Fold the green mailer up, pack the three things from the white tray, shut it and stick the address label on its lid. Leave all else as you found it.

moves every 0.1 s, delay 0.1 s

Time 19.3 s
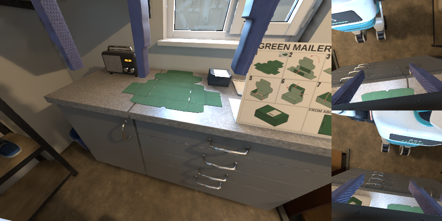C539 R536512275500600500404500526128e586472226 L474520302500600500404500526128e409479274 E514538

hold
E490504
E466514
E438525
E422531
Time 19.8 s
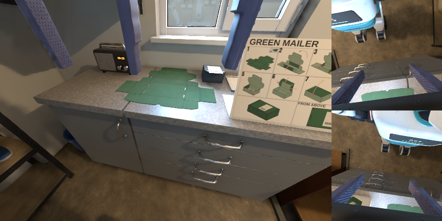C540 R532512278500600500402500519128e586471233 L468519300500600500402500519128e406478267 E510540

E428529
E453519
hold
hold
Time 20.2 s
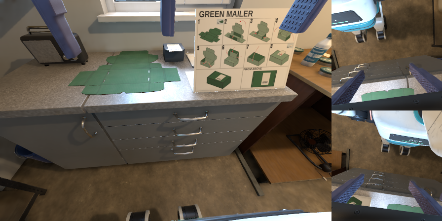C547 R517509286500600500400500491128e581469258 L450517290500600500400500491128e399475241 E494547

hold
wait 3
E503498
E522486
E552467
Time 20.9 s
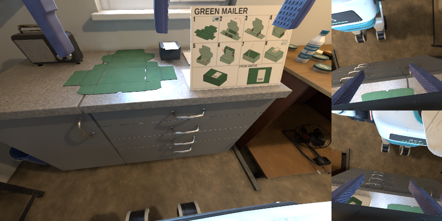C547 R516509287500600500401500490128e581469260 L449517289500600500401500490128e398475240 E493547

E584446
E605432
E607430
E589442
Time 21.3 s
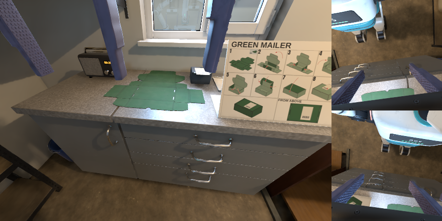C534 R535514275500600500403500525128e586474227 L473522301500600500403500525128e409480273 E514534

E556464
hold
hold
hold
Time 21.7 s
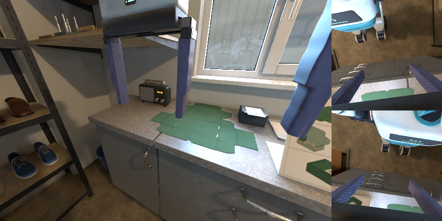C524 R546518264500600500412500548128e584478205 L492526304500600500413500548128e423484293 E528524

hold
hold
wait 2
R500496500e500496500 L500496500e500496500
R500488500e500488500 L500488500e500488500
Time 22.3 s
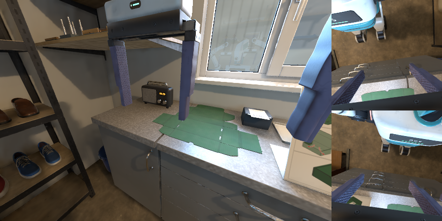C524 R546518264500600500413500549128e583478204 L493526304500600500413500549128e423484293 E529524

R500481500e500481500 L500481500e500481500
R500476500e499478501 L500475500e501478500
R500473500e498478501 L500473500e502478499
R500477500e499479501 L500477500e501479499
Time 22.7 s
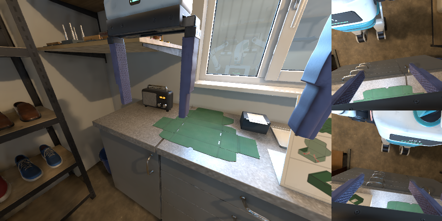C524 R546517264500600500413500549128e583479204 L493524305500600500413500549128e423485293 E529524

R500480500e500480500 L500480500e500480500
R500481500e500480500 L500481500e500480500
R500481500e500480500 L500481500e500480500
R500482500e501480500 L500482500e499480500
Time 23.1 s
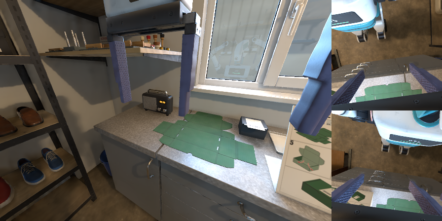C524 R546516264500600500413500549128e583478205 L493524305500600500413500549128e424485293 E529524

R500485500e502480499 L500486500e498481501
Re502488499 L500493500e498488501
hold
hold
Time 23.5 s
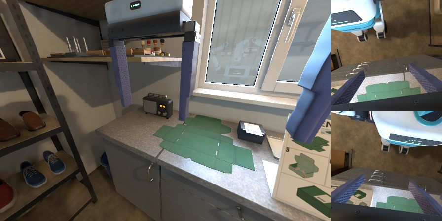C524 R546519264500600500413500549128e584478204 L493526305500600500413500549128e423484293 E529524

hold
hold
R500499500
R500499500 E486510
E459528
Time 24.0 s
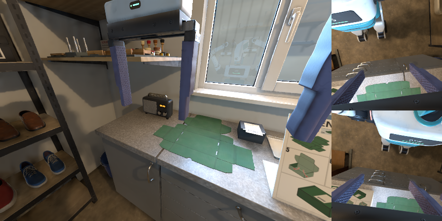C524 R546518264500600500413500549128e584478204 L492526305500600500413500549128e423484293 E528524

E426551
E403567
E397572
E411562
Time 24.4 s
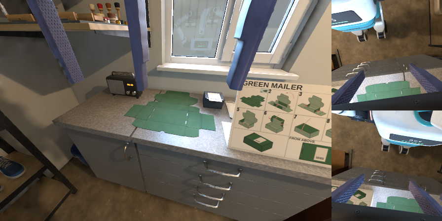C539 R529512279500600500401500514128e586472238 L465520298500600500401500514128e404478262 E507539

E441540
hold
hold
hold
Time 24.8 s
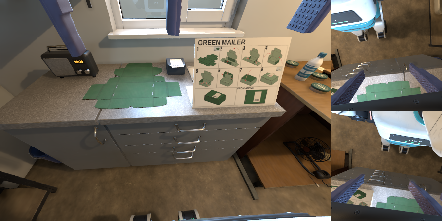C547 R519509286500600500400500494128e582469256 L452517291500600500400500494128e399475244 E496547

hold
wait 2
R489504495492505510468
R478507489483510520460
R474504487476514525460e527519516
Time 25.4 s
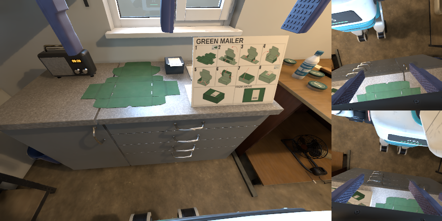C547 R516510285494600496400494496128e584470258 L451517291500600500400500493128e399475244 E495547

R472497487472517527460e531522514
R473487488467521528478e535527514
R477478492463523527500e538532511
R485471500459524525500e537534508
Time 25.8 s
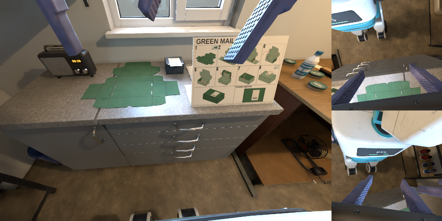C547 R504509279452580465413461531080e597479264 L451517291500600500400500493128e399475244 E495547

R492465508457523523500e536535503
R499463517455523520500e534534499
R507464525454521518500e532534495
R515467534454520517500e529534492
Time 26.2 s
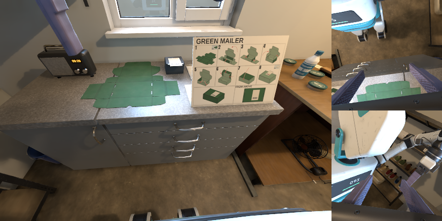C547 R500495282416529454447473580080e612494266 L451517291500600500400500493128e399475243 E495547

R521472542453518515500e528534488
R527479548452517514500e526534485
R533488552451516514500e524533481
R538498555451514515500e522532478
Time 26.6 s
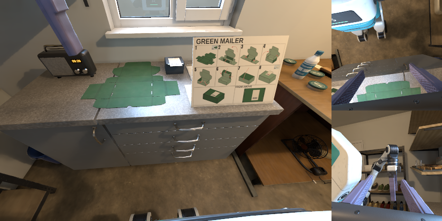C547 R509482300404480478473529592080e624509260 L451517291500600500400500493128e399475243 E495547

R542508556452514515500e520536477
R546519555452513514500
R545526550455511514500
R528519530472507509500
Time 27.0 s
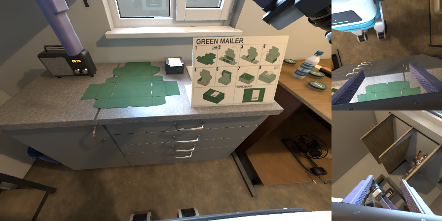C547 R528485324412458523476580554080e633524250 L451517291500600500400500493128e399475243 E495547

R509506510491503503500 L500500500
R500500501499501500500
hold
hold
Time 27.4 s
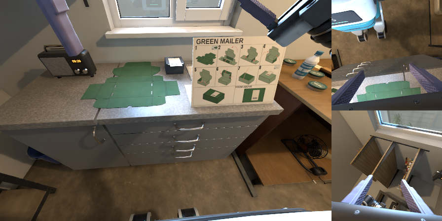C547 R536490332418459539471589534080e635529245 L451517291500600500400500493128e399475243 E495547

R513525537484514496500 L502516506500500498494e492510510
R529552573468527494500 L504531512500500497488e486517516
R546565577463533495500 L505537514500500496500
R557569564463535496500 L506536514501500496482
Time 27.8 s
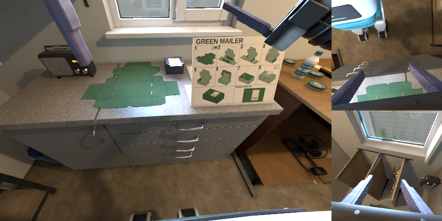C547 R542501347427474563480597517080e635529245 L452524294502600500400502493128e396479247 E495547

R557566545463533501500 L505536513501500496500
R546562529463529508500 L505536513500500496494
R517557515461523518500 L505536514500500496500e493511508
R490553503459520527500 L505536514501500495494e493511507
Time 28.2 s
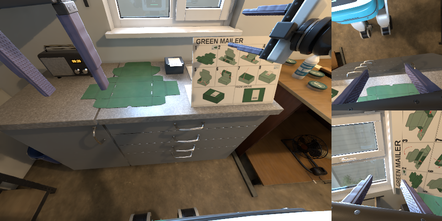C547 R564530368464518591475593472080e634528247 L455540299508600500401508493104e392485253 E495547

R473551491459520530500 L505535513501500495500
R466553480458521528500 L504536513501500496494
R462554468457522525500e476475532 L505536513501500496500
R459552457456523521500e473477532 L505535513501500496494
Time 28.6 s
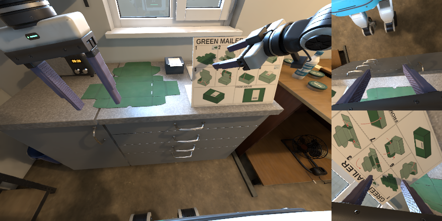C547 R555553365473558577430543443080e627518261 L457556305515599501401515494092e389491257 E495547

R457547445455524516500e471480531 L505535513500500496500
R456543433454524512500e469483530 L505536514500500496494
R458535421453524506500e467486529 L505536514501500496500
R463525419455521502500e468491527 L505533512501500496500
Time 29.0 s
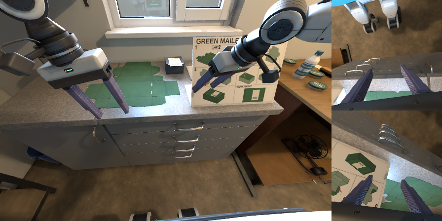C547 R536574341474590535407487465080e615509274 L459572311520598501402520494080e388497263 E495547

R477513448471512500500 L503520507
R493504483489504500500 L501506503
R500500498
hold
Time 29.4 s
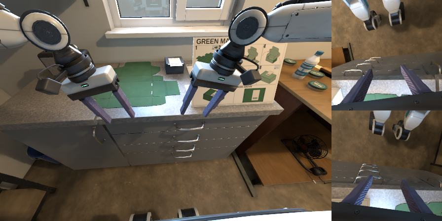C547 R526581319477597498403477494080e606506282 L461581315524597501403524494080e389501266 E495547

hold
hold
hold
hold
hold
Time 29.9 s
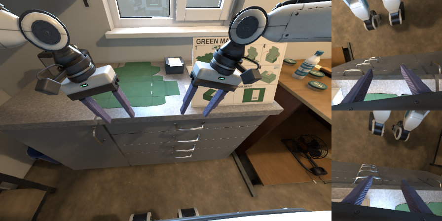C547 R526581319476597498403476493080e606506282 L461581315524597501403524494080e388501266 E495547

Le497505500
Le493515503
R500500501 Le490523505
Le490525506
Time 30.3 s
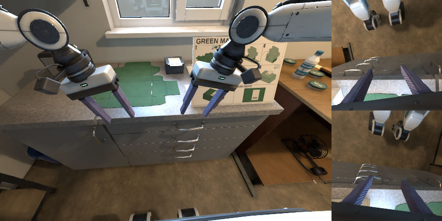C547 R526581319476597498403476493080e606506282 L461581315524597501403524494080e387504267 E495547

Le492526506
Le494525506
Le495526506
Le496527506
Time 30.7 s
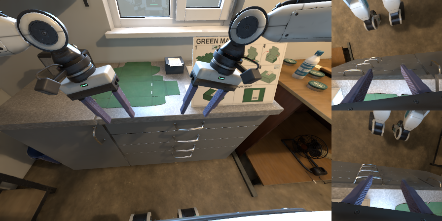C547 R526581319476597498403476493080e606507282 L461581315524597501403524494080e384515270 E495547

Le497526505
Le499523505
hold
hold
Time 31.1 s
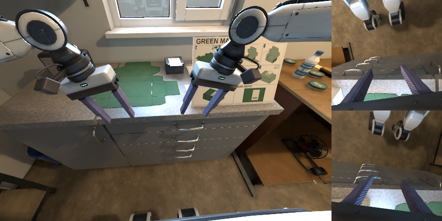C547 R526581319476597498403476493080e606506282 L461581315524597501403524494080e383526272 E495547

hold
hold
Re503505501
Re505515504
Re506522506
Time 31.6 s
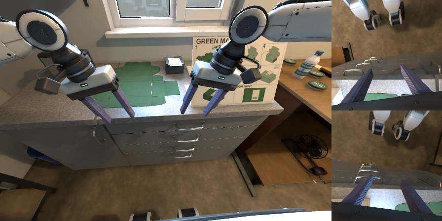C547 R526581319476597498403476493080e606507282 L461581315524597501403524494080e383527273 E495547

Re506523506
Re504523506
Re502523506
Re502522505
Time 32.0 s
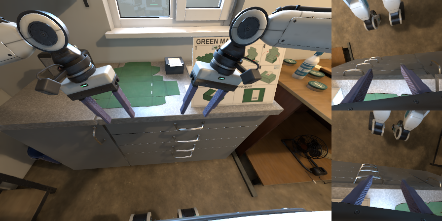C547 R526581319476597498403476493080e609520286 L461581315524597501403524494080e383527273 E495547

hold
hold
hold
B500500501
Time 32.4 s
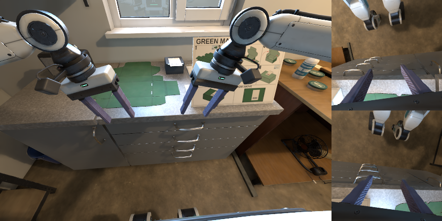C547 R526581319476597498403476493080e609523287 L461581315524597501403524494080e383527273 E495547

B500500507
B500500517
B500500527
R499500500 L499500500 B500500537
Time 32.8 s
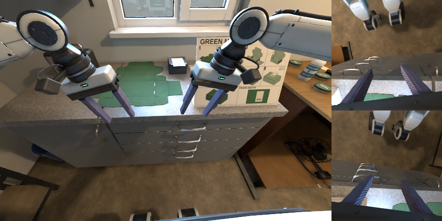C547 R526581319476597498403476493080e609523285 L461581315524597501403524494080e383527274 E495547

L499500500500499499500 B500500546
B500500553
R499500500 L499500500500500500500 B500500560
B500500566
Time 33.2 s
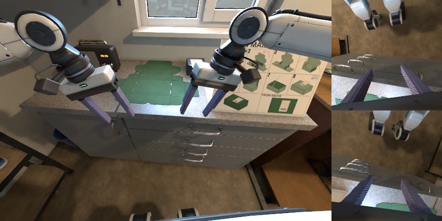C547 R526581319476597498403476493080e610523284 L460581315524597502403524493080e384527275 E495547

B500500571
L500500499 B500500575
B500500578
B500500579
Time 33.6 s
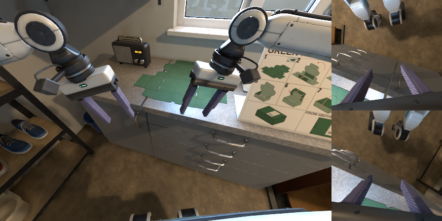C547 R526581319476597498403476493080e608523287 L460581314524597502403524493080e382527272 E495547

B500500579
B500500578
B500500575
B500500571
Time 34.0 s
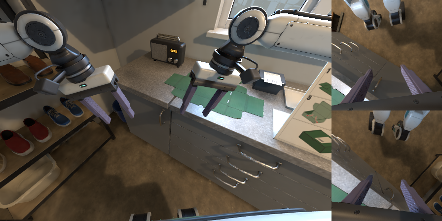C547 R526581319476597498403476493080e610523284 L460581314524597502403524493080e384527275 E495547

L500500500 B500500567
B500500561
B500500554
B500500545
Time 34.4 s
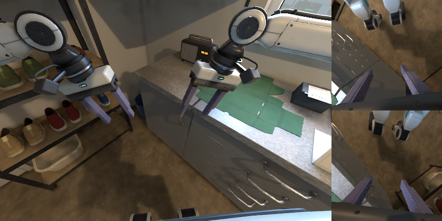C547 R526581319476597498403476493080e610523285 L460581315524597502403524493080e384527274 E495547

B500500537
L501500500 B500500528
R501500500 B500500518
L501500501 B500500508
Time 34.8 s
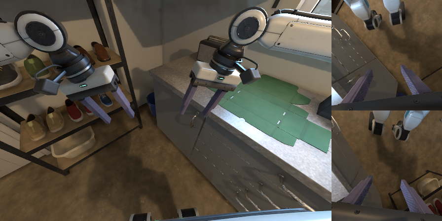C547 R526581319477597498403476493080e609523286 L461581315524597502403524493080e383527273 E495547

B505500507
B516500517
B530501531
B542502544
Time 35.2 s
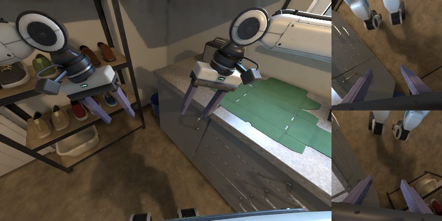C547 R526581320476597499403476493080e609523284 L461581315524597502403524493080e383527273 E495547

R499501501 L499501501 B551502555
B557503562
R499500500 L499500500 B560504565
B561504565
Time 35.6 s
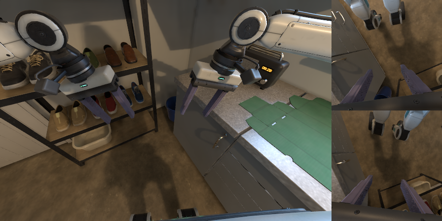C547 R526581319476597498403476493080e610523281 L460581315524597502403524493080e384527272 E495547

B558503562
R500500500 B551503555
B542502546
B531501534
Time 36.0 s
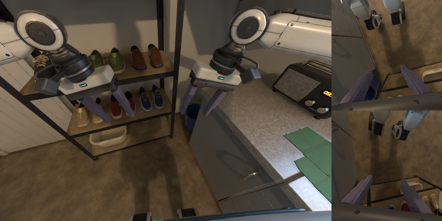C547 R526581319476597498403476493080e610523282 L460581314524597501403524493080e384527271 E495547

R501499499 B518500520
L502499499
R502499498 B500500496
B500500488
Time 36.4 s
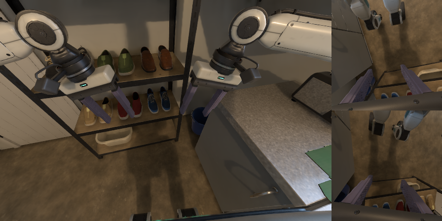C547 R526581319477597498403476493080e608523287 L461581315524597501403524493080e383527272 E495547

B503500481
B505500475
B506500468
L501500500 B506500462
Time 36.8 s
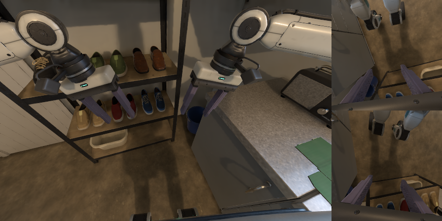C547 R526581319476597498403476493080e608523287 L461581315524597502403524493080e382527271 E495547

B506500456
R501500500 B507500450
B508499444
B509499439
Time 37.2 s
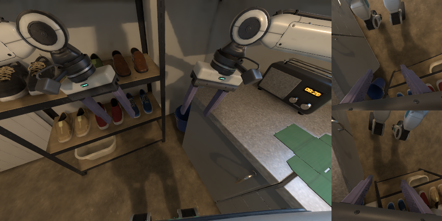C547 R526581319476597498403476493080e609523286 L461581315524597501403524493080e383527273 E495547

B510500435
B510500431
L500500500 B511499427
B511499423
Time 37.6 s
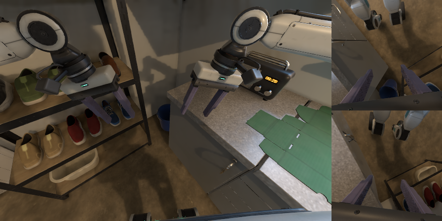C547 R526581319476597498403476493080e609523286 L461581315524597501403524493080e383527273 E495547

R501500500 L501500501 B511499421
B511499420
B512499418
B512499417
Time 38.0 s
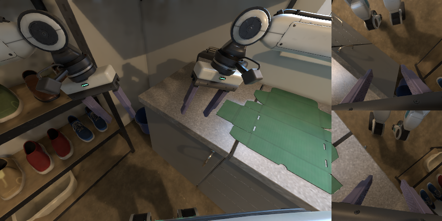C547 R526581319476597498403476493080e607523289 L461581315524597501403524493080e381527268 E495547

R500500500500501500500 B512499417
L500500499501501500500 B512499418
B512499419
L500500500500500500500 B511499420
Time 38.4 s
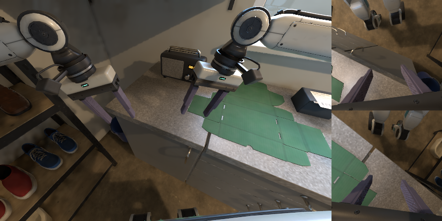C547 R526581319476597499403476494080e607523289 L461581315524597502403524494080e381527268 E495547

B511499423
B511500426
B510500429
B509499432
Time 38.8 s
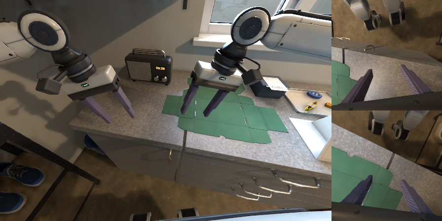C547 R526581319476597499403476494080e607523288 L461581315524597501403524494080e382527269 E495547

B509499437
B509500442
R499500500500499500500 B508500447
B507500453
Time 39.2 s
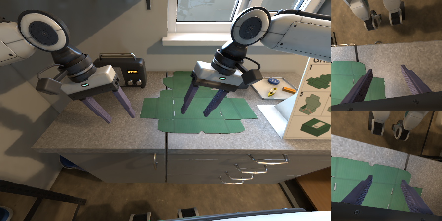C547 R526581319476597499403476494080e608523288 L461581315524597501403524494080e382527270 E495547

B506500459
B505500465
L499500500 B504499471
B503499478
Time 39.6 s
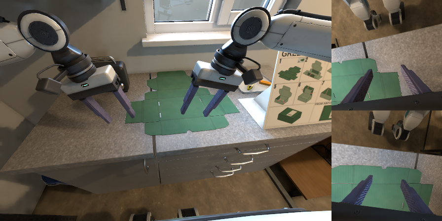C547 R526581319476597498403476493080e608523287 L461581315524597501403524494080e382527271 E495547

B502500486
R499500500 L499500499 B501501493
hold
hold
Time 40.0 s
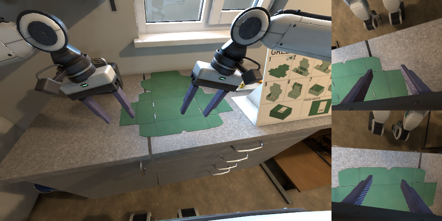C547 R526581319476597498403476493080e609523286 L461581315524597501403524494080e383527273 E495547

hold
hold
R500505514500499502481 L518505514500499498482
R499510529499498504462 L536510528500498496465
R500514535499497505500 L544513534500497495500
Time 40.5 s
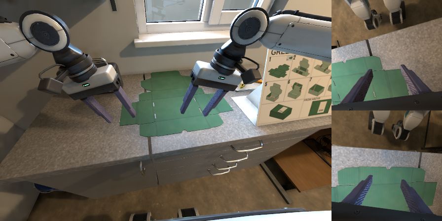C547 R526582322475597498403475493080e609524287 L464582317525597502404525493080e385527275 E495547

R499513534500497506460 L543512534501497495460
R499511533500497506500 L542511533502497495500e534504524
R499511534500498505460 L543511534502497495483
R499513533500498505466 L543511534502497495500
